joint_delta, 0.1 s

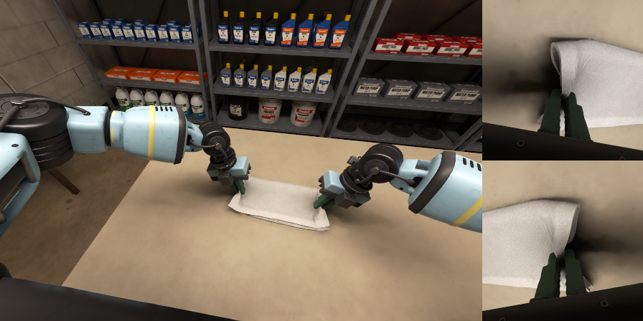R joints 97 46 -86 100 -93 68 55, 505 -176 848, 2 32 -95, -6 -95 -32, 9. L joints 115 26 -111 89 -77 54 53, 523 67 849, -2 -32 -95, -7 -95 32, 7. Torso joints 427. Base. Head 8 46. Camera 183 12 1338, 69 10 -72, 15 -99 0

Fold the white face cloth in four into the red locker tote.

R521503513516514526515496 L523504512517511521512499 B500500500 E500501
